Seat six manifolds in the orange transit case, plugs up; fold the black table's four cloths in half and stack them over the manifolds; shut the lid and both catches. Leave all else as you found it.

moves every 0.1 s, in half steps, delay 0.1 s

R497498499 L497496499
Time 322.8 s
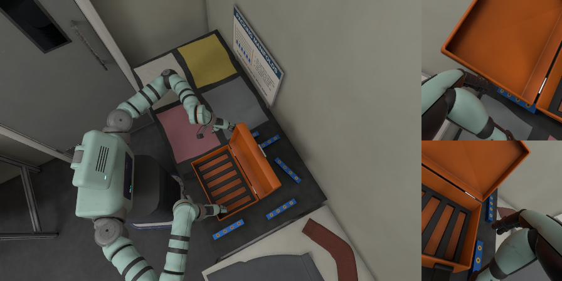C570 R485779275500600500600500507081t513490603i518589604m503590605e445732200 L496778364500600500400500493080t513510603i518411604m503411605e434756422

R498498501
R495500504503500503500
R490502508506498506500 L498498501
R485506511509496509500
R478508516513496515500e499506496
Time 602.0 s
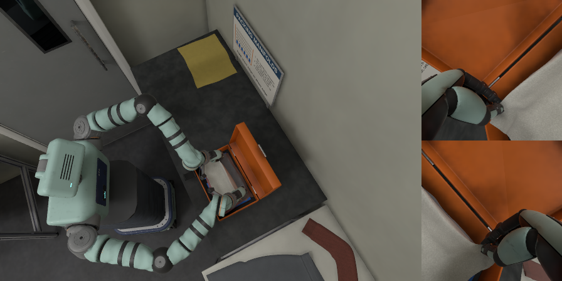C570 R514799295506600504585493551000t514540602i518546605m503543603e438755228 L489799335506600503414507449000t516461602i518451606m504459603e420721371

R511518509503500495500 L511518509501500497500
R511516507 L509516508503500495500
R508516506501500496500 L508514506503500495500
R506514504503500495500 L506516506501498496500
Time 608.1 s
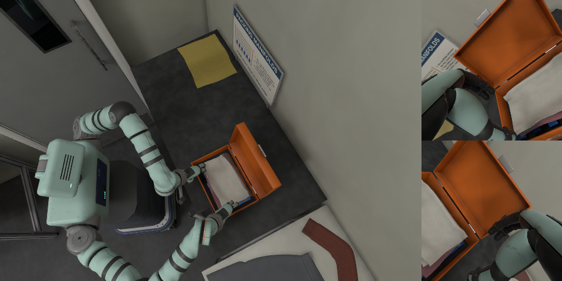C570 R498764273506600504576493564058t512504604i518575605m503575605e428738205 L469764308506600504424507436059t512497605i518425605m503425605e408699352

B495517533
B492524548
B491529558
B490532563
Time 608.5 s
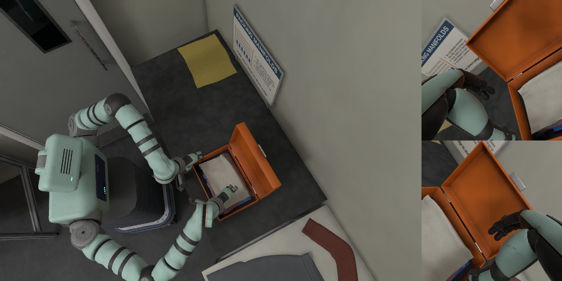C570 R498764294505600505570493571058t512504604i518575605m503575605e434738221 L465764326505600505430507429059t512497605i518425605m503425605e400699365

B489532563
B490529558
B493523548
L500498494 B495516533
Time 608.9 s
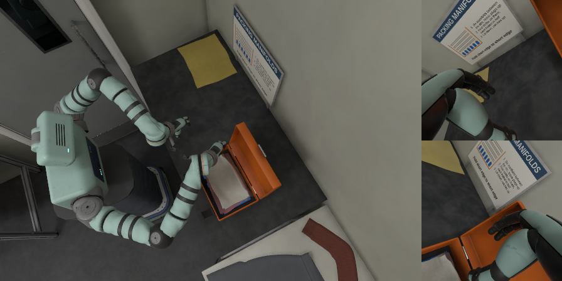C570 R488763338504600505556493583059t512504604i518575605m503575605e440738252 L450764364504600505444507417059t512497605i518425605m503425605e380699388

B498508516
B503505510
B511509518
B520515532
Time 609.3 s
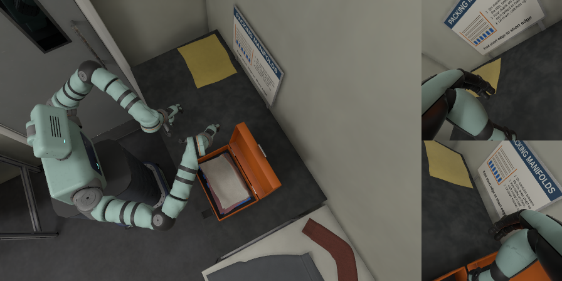C570 R484763353504600506550493586059t512504604i518575605m503575605e442738265 L444763376504600506450507413059t512497605i518425605m503425605e373699395

B528521545
B534528557
B538532565
B540534569
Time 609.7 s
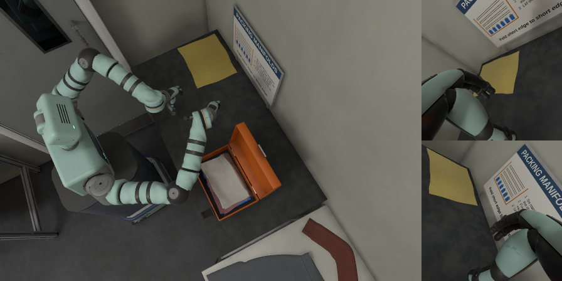C570 R485764387503600507538493592059t512504604i518575605m503575605e455739295 L443764404503600506462507408059t512497605i518425605m503425605e368700415

B540534570
B538532567
B535529560
B530525550
